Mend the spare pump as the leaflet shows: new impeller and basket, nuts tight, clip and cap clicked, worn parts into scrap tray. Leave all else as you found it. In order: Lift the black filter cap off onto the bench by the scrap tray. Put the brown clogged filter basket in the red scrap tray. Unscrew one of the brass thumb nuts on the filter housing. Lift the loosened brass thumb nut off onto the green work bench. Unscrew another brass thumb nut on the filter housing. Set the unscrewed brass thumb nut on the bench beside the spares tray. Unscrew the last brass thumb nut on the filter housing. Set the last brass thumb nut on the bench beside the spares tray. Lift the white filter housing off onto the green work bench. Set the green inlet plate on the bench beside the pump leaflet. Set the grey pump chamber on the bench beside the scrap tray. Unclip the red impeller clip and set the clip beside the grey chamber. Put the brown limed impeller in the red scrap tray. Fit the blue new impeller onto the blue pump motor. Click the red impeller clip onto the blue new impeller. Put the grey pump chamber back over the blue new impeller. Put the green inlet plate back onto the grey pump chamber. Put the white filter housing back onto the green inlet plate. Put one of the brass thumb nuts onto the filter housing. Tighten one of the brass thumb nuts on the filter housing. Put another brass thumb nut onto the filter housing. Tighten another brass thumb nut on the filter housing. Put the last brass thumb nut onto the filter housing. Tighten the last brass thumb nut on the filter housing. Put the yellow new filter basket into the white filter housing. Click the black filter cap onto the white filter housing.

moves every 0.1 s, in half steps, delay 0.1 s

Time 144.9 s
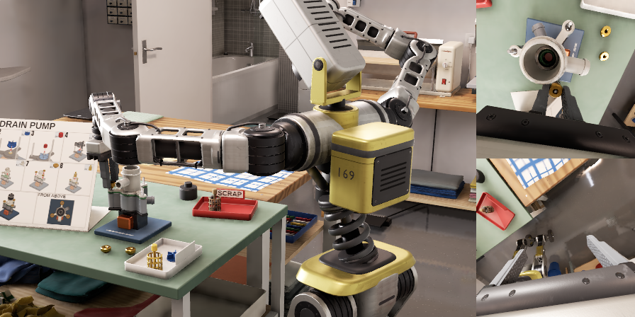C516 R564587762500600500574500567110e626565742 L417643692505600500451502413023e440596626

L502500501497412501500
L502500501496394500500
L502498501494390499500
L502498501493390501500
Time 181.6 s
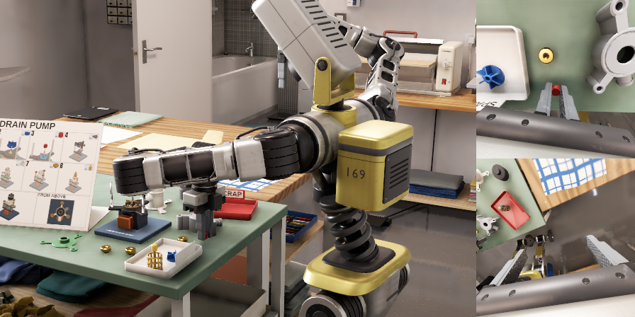C516 R541587761500600500560500580110e605564752 L480671668500600499565501576015e445608605

L503516499
hold
L500500500
hold
hold
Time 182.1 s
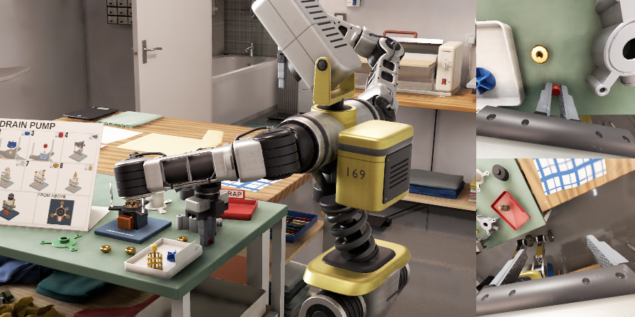C516 R541587761500600500560500580110e605564752 L481674668500600500566500575015e446610606

hold
hold
L497498501
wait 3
L500500500498500499516
hold
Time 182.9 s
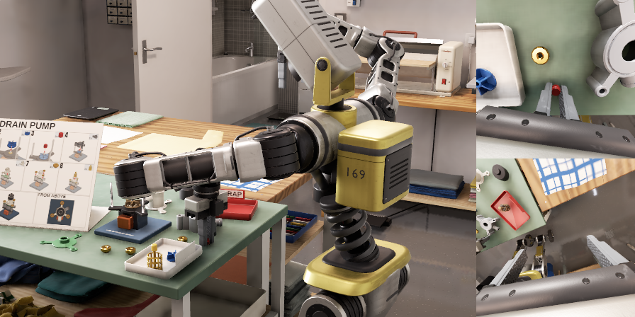C516 R541587761500600500560500580110e605564752 L480674668499600500566500575015e446610605

hold
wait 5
L503502499
hold
hold
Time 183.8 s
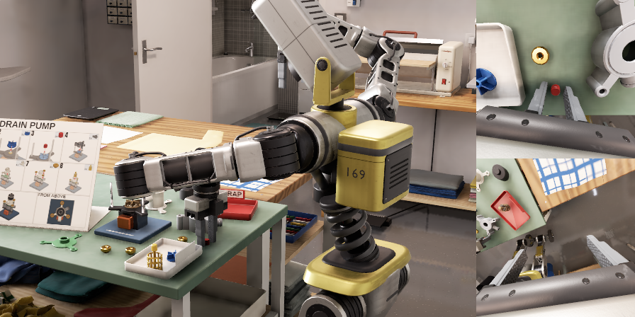C516 R541587761500600500560500580110e605564752 L480674668500600500566500575031e446610606

hold
L500480500
L500458500
L500442500
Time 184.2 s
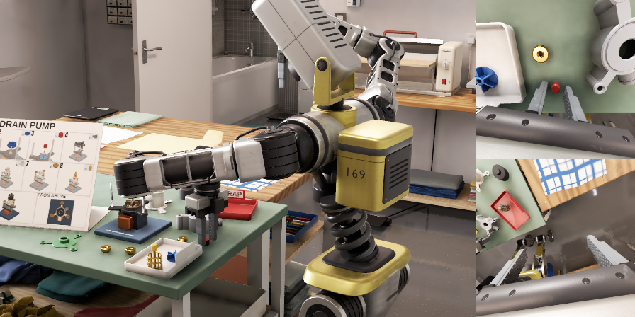C516 R541587761500600500560500580110e605564752 L481672668500600499566500575031e446609606

L497436501500502500527
L483434507500504500500
L466434515500508500500
L451432523500510500500
